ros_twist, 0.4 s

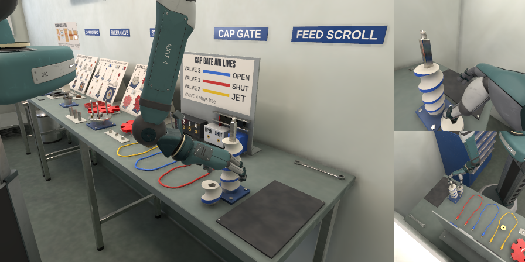R 519 54 926, 42 47 -78, 82 -57 10, 76, tips 15 1 124, 24 92 126, 7 92 125. Camera 390 -533 1268, 9 93 -36, 100 -9 1

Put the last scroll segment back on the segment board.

twist: {linear: {x: -0.047, y: 0.011, z: -0.024}, angular: {x: 0.51, y: -0.47, z: -0.24}}
gripper: {position: 0.076}
thumb: {thumb_x: 0.000, thumb_y: 0.000, thumb_z: 0.000}
index: {index_x: 0.000, index_y: 0.000, index_z: 0.000}
middle: {middle_x: 0.000, middle_y: 0.000, middle_z: 0.000}
